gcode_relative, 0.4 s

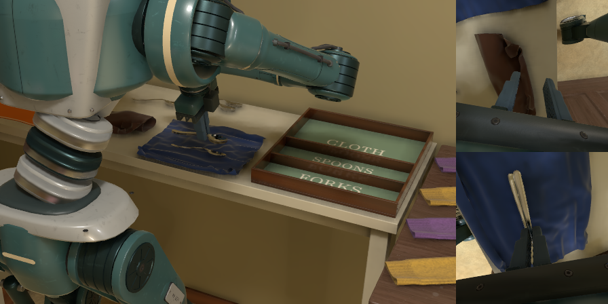R 358 -94 52, 26 -3 -96, 96 -6 27, 5. L 346 145 113, -1 0 -100, -92 40 1, 36. Base. Camera -886 -650 719, 82 33 -46, 38 -93 1

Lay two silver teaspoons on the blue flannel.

T1 G91 G1 X-3.9 Y1.0 Z-15.6 A0.0 B0.0 C0.0 S4.9
